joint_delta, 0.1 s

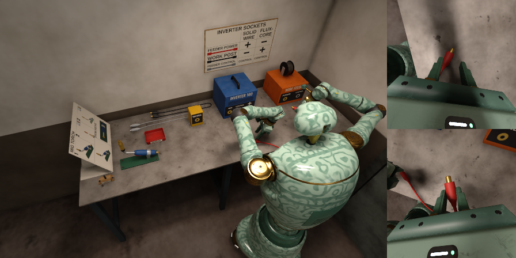R joints 100 72 -75 125 -120 95 -5, 475 -274 1017, 35 21 -91, 50 -86 -1, 23. L joints 110 -5 -111 87 -122 109 -58, 462 -10 889, 13 35 -93, 93 -37 -1, 40. Torso joints 260. Base. Camera -344 649 2020, 65 -18 -74, -30 -95 -3

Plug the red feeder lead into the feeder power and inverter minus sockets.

R501499500500500502499477 L503514489548484465468500 B500500500
